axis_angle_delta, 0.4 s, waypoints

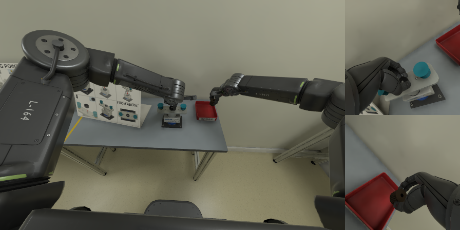R 647 -212 101, 0 0 -100, 99 15 0, 27, tips 12 18 104, 20 57 105, 6 58 106, -9 36 47, -18 35 43. L 560 19 123, -1 0 -100, -97 -24 1, 13, tips 17 -28 103, 20 -51 104, 4 -58 105, -8 -35 47, -18 -35 43. Base. Head 3 49. Camera 134 0 553, 66 4 -75, 5 -100 0

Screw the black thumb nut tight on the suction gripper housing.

right position: -0.1 0.1 0.1; rotation: -0.97 -0.23 -0.05 0.1; gripper: 1.2; thumb: 0.2 1.4 -0.3; index: -0.1 -0.7 -0.2; middle: -0.1 -0.6 -0.2; ring: 0.0 0.0 0.0; little: 0.0 0.0 0.0
left position: -0.1 0.5 0.2; rotation: 0.13 0.26 0.96 0.5; gripper: 1.7; thumb: 0.0 0.2 0.0; index: 0.0 -0.3 0.0; middle: 0.1 -0.1 0.0; ring: 0.0 0.0 0.0; little: 0.0 0.1 0.1
base: 0.0 0.0 0.0
head: 0.1 0.0
